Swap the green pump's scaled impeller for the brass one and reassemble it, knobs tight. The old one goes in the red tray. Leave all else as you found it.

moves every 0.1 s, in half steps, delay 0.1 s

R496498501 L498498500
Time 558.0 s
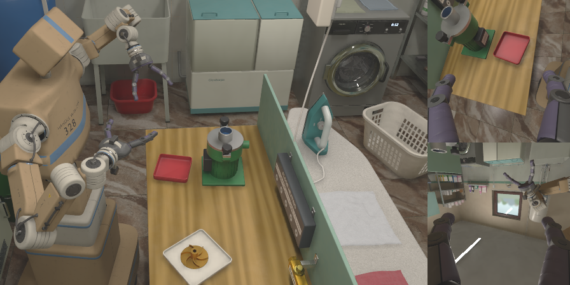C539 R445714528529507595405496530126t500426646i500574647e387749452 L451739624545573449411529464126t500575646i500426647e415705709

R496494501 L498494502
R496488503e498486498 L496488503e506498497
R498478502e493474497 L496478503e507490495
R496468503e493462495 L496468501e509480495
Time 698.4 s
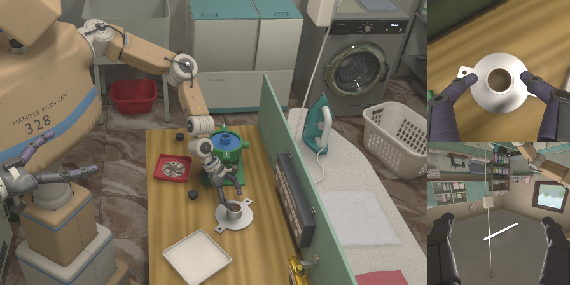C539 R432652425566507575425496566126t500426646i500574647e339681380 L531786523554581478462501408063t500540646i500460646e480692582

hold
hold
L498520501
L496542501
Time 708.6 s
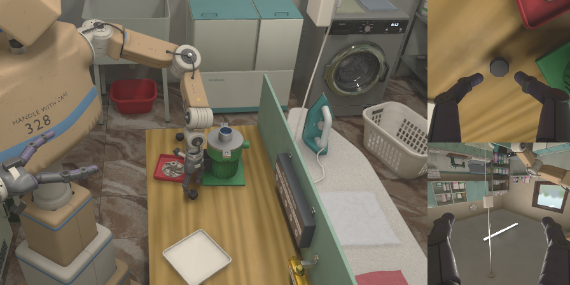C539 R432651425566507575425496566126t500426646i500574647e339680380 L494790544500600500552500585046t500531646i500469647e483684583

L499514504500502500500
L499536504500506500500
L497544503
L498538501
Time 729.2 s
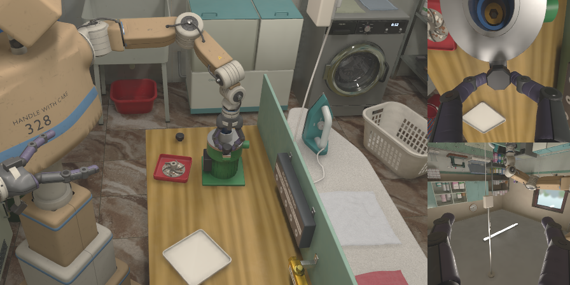C539 R432651425566507575425496566126t500426646i500574647e339681380 L524756560500600500599500489029t500523646i500478646e485659589

L498496501500612500500e504498495
L498496501498616499500e501504498
L498496501498614499500
L498496501500614500500e502502492
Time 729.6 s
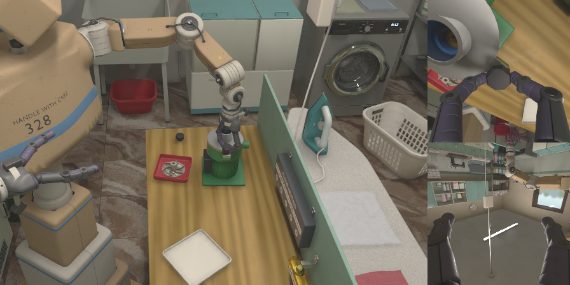C539 R432652425566507575425496566126t500426646i500574647e339681380 L523756560500600500559500419029t500523646i500478646e485659589

L498496501501614498500
L498496501500614500500e504496495
L498496501500608500500t500485495i500523492
L498496501500576500500t500495499i500508498
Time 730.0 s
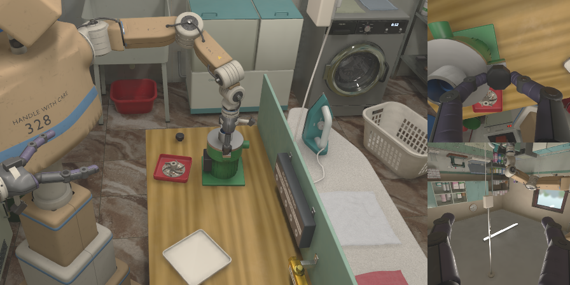C539 R432652425566507575425496566126t500426646i500574647e339681380 L524756560500600500479500402029t500523646i500478646e485658589

L498496501500542500500t500501500i500499500
L498496501500516500500t500503500i500497500
Lt500505500i500495500
L498498501t500505500i500494500
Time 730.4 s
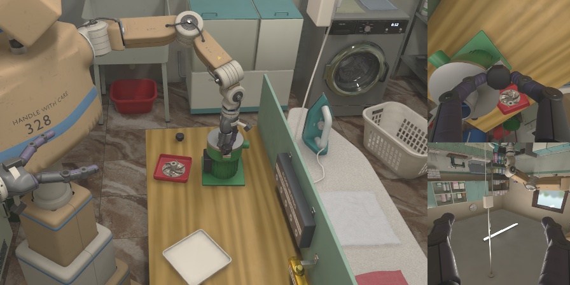C539 R432651425566507575425496566126t500426646i500574647e339681380 L524756560500600500444500417033t500525646i500475647e485657588

Li500496500
Lt500501500
hold
L498498501500476500500
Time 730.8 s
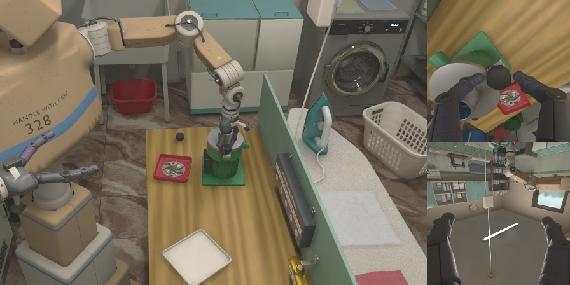C539 R432652425566507575425496566126t500426646i500574647e339681380 L524756560500600500444500417043t500530646i500471647e485657588

L498498501500432500500
L498498501500398500500
L498498501500386500500
L497496503500386500500
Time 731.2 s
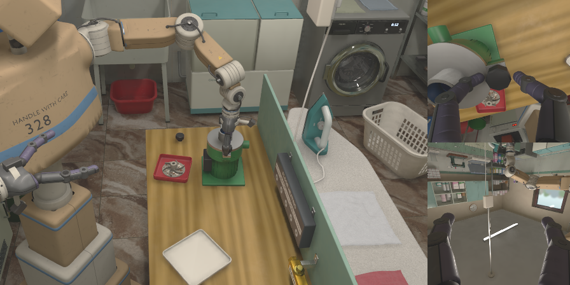C539 R432652425566507575425496566126t500426646i500574647e339681380 L524756560500600500493500400043t500530646i500471647e485659589

L497496503500384500500
L498498501501388498500
L498498499501386498500
L496498501500386500500
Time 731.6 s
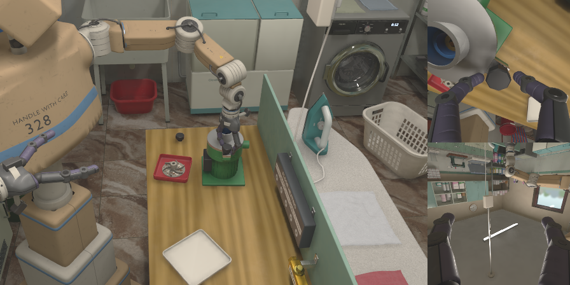C539 R432651425566507575425496566126t500426646i500574647e339681380 L524756560500600500569500428043t500530646i500470647e485663590

L498498501500384500500e500510494
L498498501500384500500
L498496501500386500500e500494492
L497498503500384500500
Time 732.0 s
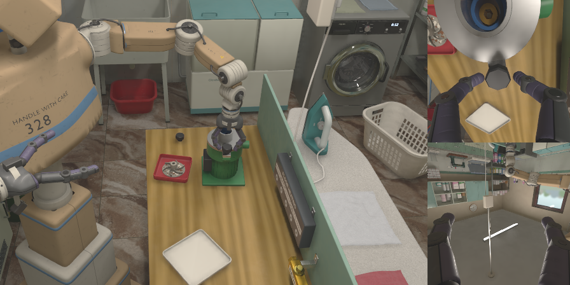C539 R432651425566507575425496566126t500426646i500574647e339681380 L524756560500600500600500503043t500530646i500470647e485666591

L498496501500386500500e502500492
L496498501500386500500
L498496501500384500500e502500492
L498498501500384500500
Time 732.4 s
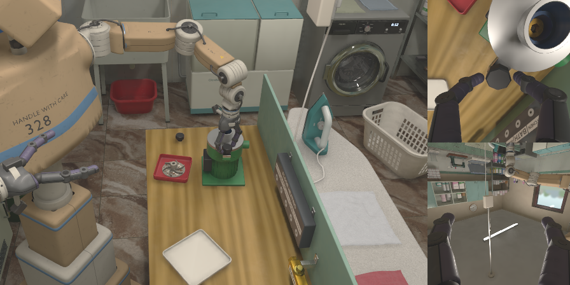C539 R432652425566507575425496566126t500426646i500574647e339681380 L524756560500600500565500576043t500530646i500470647e485665591

L498498499500384500500e502496494
Re504500499 L496498501500386500500
L497496503500386500500
L498494501498384499500e501498496
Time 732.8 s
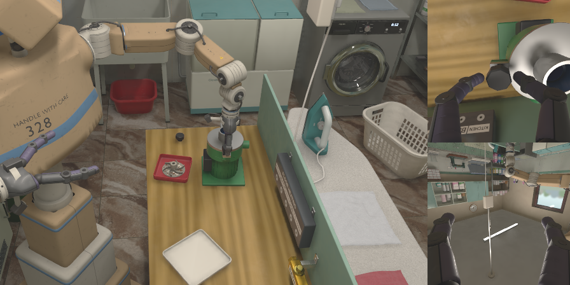C539 R432651425566507575425496566126t500426646i500574647e340682380 L524756560500600500488500599043t500530646i500470647e485665591

L495502503500386500500
L498496501500388500500e502504494
L498498501500388500500e502504494
L498496501500384500500e502498494
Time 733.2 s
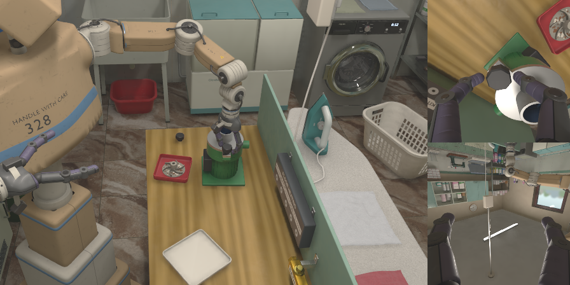C539 R432652425566507575425496566126t500426646i500574647e339681380 L524756560500600500418500558043t500530646i500470647e485665591

L498496501500384500500
L498498501500404500500t500494500i500506500e500504494
L497498503500442500500
L498496501501472498500t500494500i500506500
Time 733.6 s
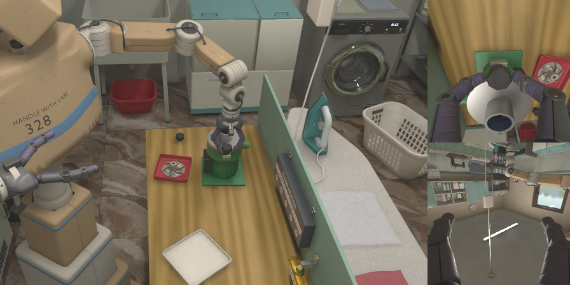C539 R432651425566507575425496566126t500426646i500574647e339681380 L524756560500600500401500489037t500527646i500473647e485666591

Lt500499500i500506500
Lt500495498i500506498
Lt500487496i500517494
Lt500480493i500526489
L498498499498524499500t500479492i500528488
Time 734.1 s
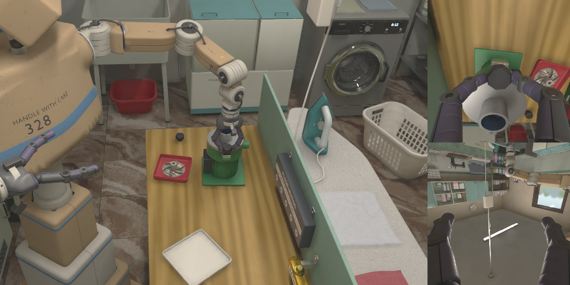C539 R432652425566507575425496566126t500426646i500574647e339681380 L524756560500600500402500481030t500524646i500478646e485666591

L498496499498570499500t500478492i500528488
L498496499500602500500t500479492
L498496499500612500500
L498496499500614500500e506480487
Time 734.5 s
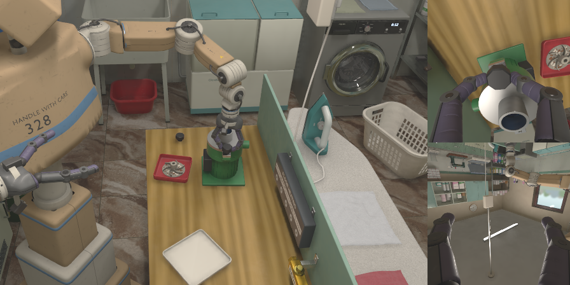C539 R432651426566507575425496566126t500426646i500574647e339681380 L524756560500600500405500533029t500523646i500478646e485665591

L498496501500616500500
L498496501500616500500
L498496501500616500500
L498496501500614500500
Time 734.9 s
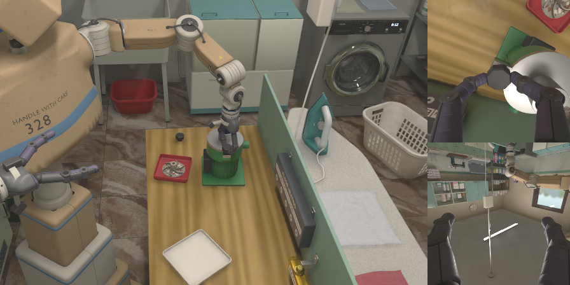C539 R432652425566507575425496566126t500426646i500574647e339681380 L524756560500600500461500592029t500523646i500478646e485661590

L498496501500614500500
L498496501500614500500e504496493
L498496501500614500500
L498496501500616500500e504504495
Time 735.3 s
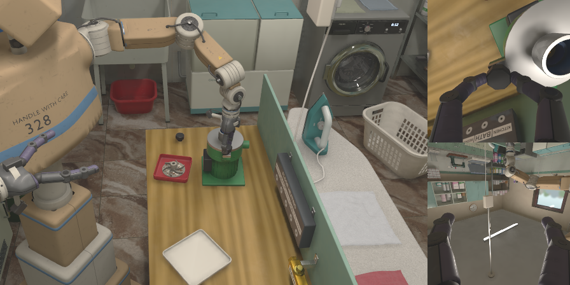C539 R432651425566507575425496566126t500426646i500574647e339681380 L524756560500600500541500591029t500523646i500478646e485659589

L498496501500616500500
L498496501500614500500e504502495
L498496501501616498500
L498496501498614499500e501504498
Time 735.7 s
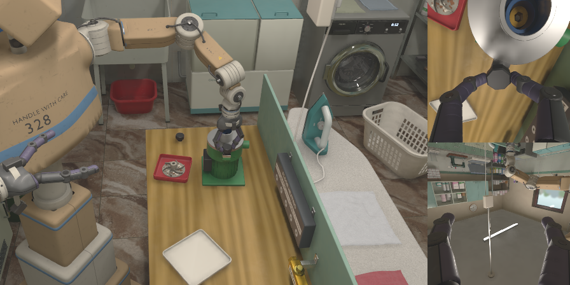C539 R432652425566507575425496566126t500426646i500574647e339681380 L524756560500600500596500530029t500523646i500478646e485659589

L498496501500614500500
L498496501500614500500e503506497
L498496501500612500500
L499496502500614500500e504504495
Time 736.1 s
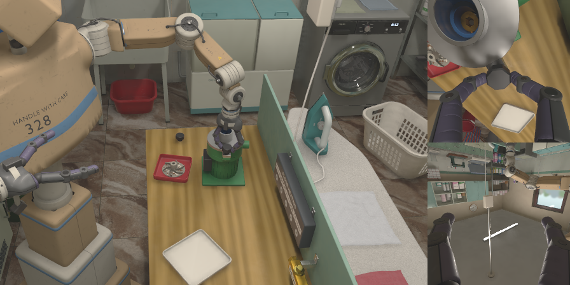C539 R432651425566507575425496566126t500426646i500574647e339681380 L523756560500600500586500450029t500523646i500477646e485659589

L499496502500614500500
L499496502498616499500e501500496
L499496502498614499500e501504498
L499496502498614499500
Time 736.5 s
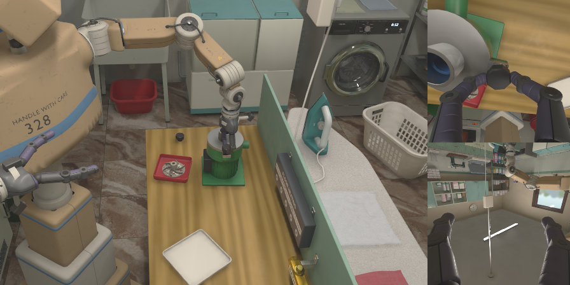C539 R432652425566507575425496566126t500426646i500574647e339681380 L523756560500600500521500402029t500523646i500477646e485659589

L499496502501616498500
L499496502501596498500t500490497i500515495
L499496502500560500500t500499500i500500501
L499496502500528500500t500502500i500498500
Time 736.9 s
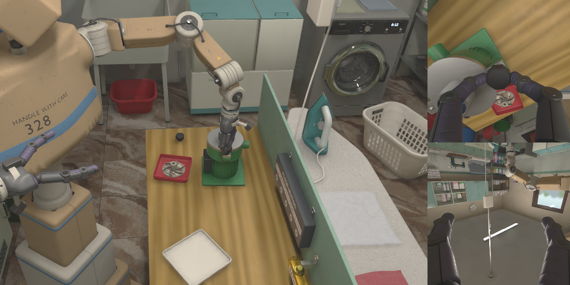C539 R432651425566507575425496566126t500426646i500574647e339681380 L523756560500600500450500413029t500523646i500477647e485658588

Lt500504500i500496500
L498498501t500505499i500494499
Lt500505500
Lt500502500i500497500
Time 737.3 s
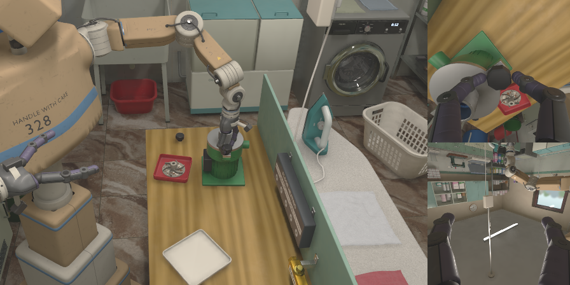C539 R432652425566507575425496566126t500426646i500574647e339681380 L524756560500600500444501417039t500529646i500472647e485657588

hold
hold
L495498503
hold
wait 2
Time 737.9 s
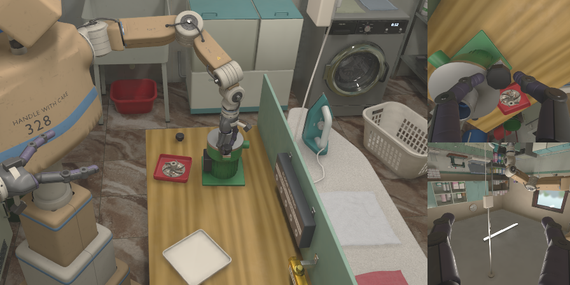C539 R432652425566507575425496566126t500426646i500574647e339681380 L523756560500600500444500417043t500530646i500470647e485657588

L498498501500454500500
L498498501500408500500
L498498501498386499500
L498496501498386499500
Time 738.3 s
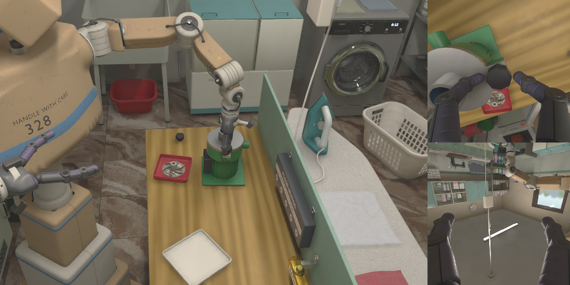C539 R432652425566507575425496566126t500426646i500574647e339681380 L523756560500600500483500401043t500530646i500470647e485658589

L498498501500384500500
L498498501500386500500
L498498501500386500500
L498498501500386500500
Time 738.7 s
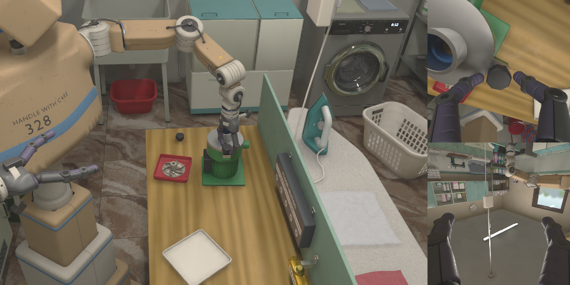C539 R432652425566507575425496566126t500426646i500574647e339681380 L523756560500600500561500421043t500530646i500470647e485662591

L498498501500386500500
L498496501500384500500e504508493
L498496501500384500500
L498496501500386500500e502502492
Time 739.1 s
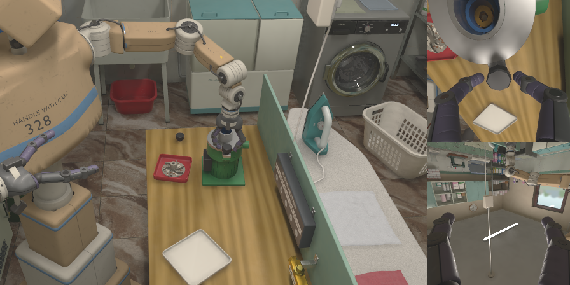C539 R432651425566507575425496566126t500426646i500574647e339681380 L524756560500600500600500493043t500530646i500470647e485665591

L496498501500386500500e502498492
L498498499500386500500
L498498501500386500500e503500490
L497498503500388500500e502496492
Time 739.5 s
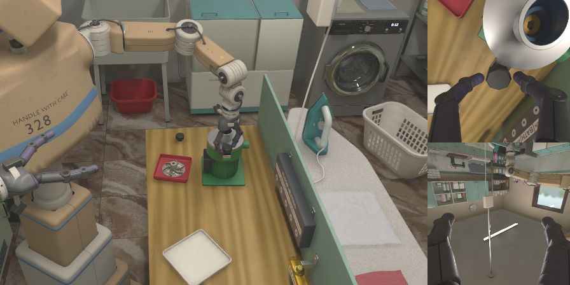C539 R432652425566507575425496566126t500426646i500574647e339681380 L523756560500600500572500569043t500530646i500470647e485666591

L498496501500386500500
L496498501500386500500e500502494
L496498501500384500500
L498496501498386499500e503498497
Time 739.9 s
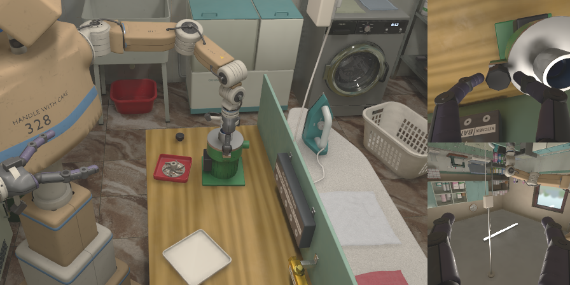C539 R432651425566507575425496566126t500426646i500574647e339681380 L523756560500600500498500600043t500530646i500470647e485665591

L497498503498384499500
L498496501500386500500e502498492
L498498501500384500500
L498496501500386500500e502496492
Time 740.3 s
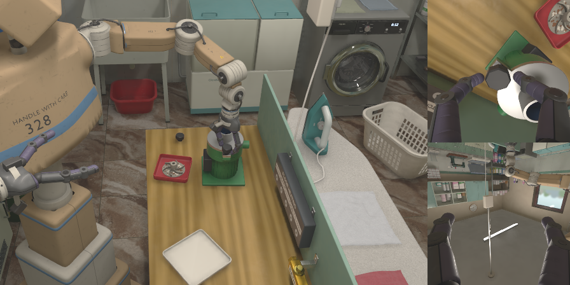C539 R432651426566507575425496566126t500426646i500574647e339681380 L523756560500600500424500565043t500530646i500470647e485666591

L495498503500386500500
L498496501500390500500t500495500i500505500
L497498503500424500500
L498498501500456500500t500495500i500505500
